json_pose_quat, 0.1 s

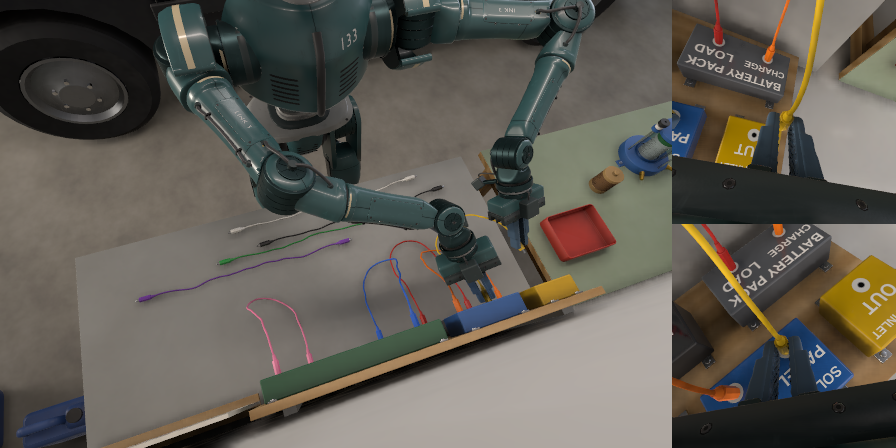R 592 227 1015, 70 36 -62, 0 86 50, 11. L 508 356 1016, 69 12 -71, -17 99 0, 11. Base. Camera 639 -160 1760, -36 17 -92, 31 95 5
{"right": {"position": [0.592, 0.227, 1.015], "rotation": [0.365, 0.097, 0.894, 0.242], "gripper": 0.011}, "left": {"position": [0.508, 0.356, 1.016], "rotation": [0.377, -0.079, 0.922, 0.033], "gripper": 0.011}, "base": [0.000, 0.000, 0.000]}

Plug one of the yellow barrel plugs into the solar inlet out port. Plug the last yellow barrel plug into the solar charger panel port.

{"right": {"position": [0.596, 0.225, 1.015], "rotation": [0.375, 0.102, 0.890, 0.239], "gripper": 0.000}, "left": {"position": [0.510, 0.356, 1.014], "rotation": [0.376, -0.079, 0.923, 0.033], "gripper": 0.000}}
